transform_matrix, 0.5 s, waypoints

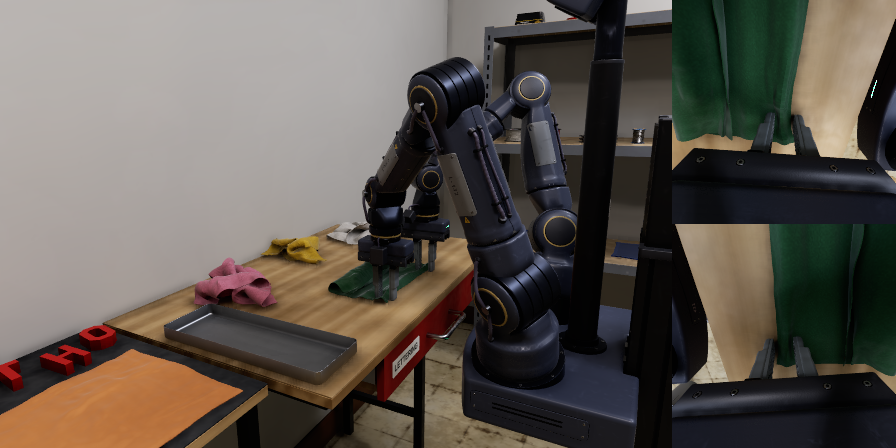R 347 -118 813, 0 0 -100, 100 1 0, 24. L 350 95 813, 0 0 -100, -100 -2 0, 23. Base. Camera -106 1013 1219, 52 -82 -24, -85 -53 -3
right matrix: -0.014 1.000 -0.004 0.347 1.000 0.014 0.004 -0.118 0.004 -0.004 -1.000 0.813; gripper: 0.024
left matrix: 0.020 -1.000 0.001 0.350 -1.000 -0.020 0.001 0.095 -0.001 -0.001 -1.000 0.813; gripper: 0.023
base: 0.000 0.000 0.000

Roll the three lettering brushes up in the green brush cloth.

right matrix: -0.015 1.000 -0.005 0.351 1.000 0.015 0.005 -0.118 0.005 -0.005 -1.000 0.813; gripper: 0.013
left matrix: 0.020 -1.000 0.001 0.355 -1.000 -0.020 0.001 0.095 -0.001 -0.001 -1.000 0.812; gripper: 0.013
